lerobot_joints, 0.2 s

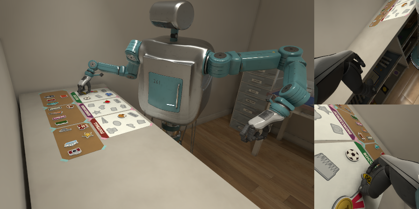R joints -35 26 74 93 80 -76 -54, 135 -642 -4, 0 0 -100, 100 -10 0, 10, tips 18 29 107, 18 64 108, 7 44 63. L joints 79 125 -87 124 125 -47 -59, 273 459 132, 0 0 -100, -77 64 0, 28, tips 16 -17 107, 16 -76 107, 6 -44 75. Torso joints 261. Base. Camera 983 429 535, -80 -44 -41, -51 86 7
{"right_j1.pos": -35.4, "right_j2.pos": 26.3, "right_j3.pos": 74.4, "right_j4.pos": 92.7, "right_j5.pos": 80.1, "right_j6.pos": -75.9, "right_j7.pos": -54.2, "right_grip.pos": 10, "right_thumb_x.pos": 18.3, "right_thumb_y.pos": 29.3, "right_thumb_z.pos": 106.7, "right_index_x.pos": 18.2, "right_index_y.pos": 64.4, "right_index_z.pos": 107.8, "right_middle_x.pos": 6.6, "right_middle_y.pos": 44.1, "right_middle_z.pos": 63.3, "left_j1.pos": 78.9, "left_j2.pos": 125.2, "left_j3.pos": -87.0, "left_j4.pos": 123.9, "left_j5.pos": 125.1, "left_j6.pos": -47.4, "left_j7.pos": -58.7, "left_grip.pos": 29, "left_thumb_x.pos": 16.4, "left_thumb_y.pos": -16.9, "left_thumb_z.pos": 106.6, "left_index_x.pos": 16.3, "left_index_y.pos": -76.5, "left_index_z.pos": 107.2, "left_middle_x.pos": 6.3, "left_middle_y.pos": -43.6, "left_middle_z.pos": 74.8, "t1.pos": 260.8, "forward.pos": 0.0, "left.pos": 0.0, "turn_left.pos": 0.0}

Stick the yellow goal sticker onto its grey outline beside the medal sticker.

{"right_j1.pos": -35.5, "right_j2.pos": 26.4, "right_j3.pos": 74.8, "right_j4.pos": 92.6, "right_j5.pos": 80.4, "right_j6.pos": -76.1, "right_j7.pos": -54.3, "right_grip.pos": 14, "right_thumb_x.pos": 18.3, "right_thumb_y.pos": 26.8, "right_thumb_z.pos": 106.7, "right_index_x.pos": 18.2, "right_index_y.pos": 67.0, "right_index_z.pos": 107.8, "right_middle_x.pos": 6.7, "right_middle_y.pos": 44.2, "right_middle_z.pos": 63.3, "left_j1.pos": 78.9, "left_j2.pos": 125.3, "left_j3.pos": -87.0, "left_j4.pos": 124.0, "left_j5.pos": 125.1, "left_j6.pos": -47.4, "left_j7.pos": -58.7, "left_grip.pos": 29, "left_thumb_x.pos": 16.6, "left_thumb_y.pos": -17.0, "left_thumb_z.pos": 106.0, "left_index_x.pos": 16.3, "left_index_y.pos": -76.6, "left_index_z.pos": 107.2, "left_middle_x.pos": 6.3, "left_middle_y.pos": -43.6, "left_middle_z.pos": 74.9, "t1.pos": 260.7, "forward.pos": 0.1, "left.pos": 0.0, "turn_left.pos": 0.0}
